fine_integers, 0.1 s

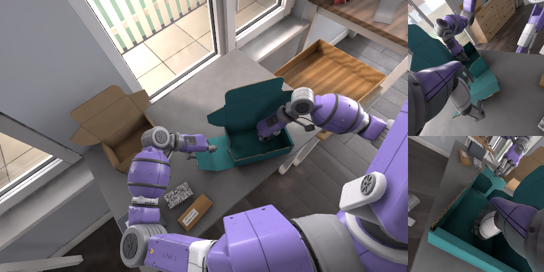R 440 -2 15, 0 -5 -100, 2 100 -5, 0, tips 15 44 122, 17 53 123, 7 45 63, -10 43 56. L 431 260 60, 0 -8 -100, 2 100 -8, 32, tips 16 -15 108, 16 -79 108, 6 -43 74, -10 -41 66. Base. Camera 129 220 795, 46 2 -89, -23 -96 -14
43989,-235,1539,-367,-31376,790,0,1493,4355,12215,1735,5267,12258,657,4467,6328,-990,4261,5620,43069,25984,6021,-313,-31358,1327,3163,1625,-1462,10785,1565,-7901,10828,646,-4349,7413,-999,-4056,6605,0,0,0

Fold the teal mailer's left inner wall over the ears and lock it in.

43940,-335,859,-364,-31344,844,0,1687,5572,11714,1824,4367,11862,655,4476,6328,-988,4264,5618,43479,26491,6472,-327,-31321,1977,3010,1548,-1633,10693,1620,-7942,10804,658,-4352,7388,-996,-4070,6577,0,12,0
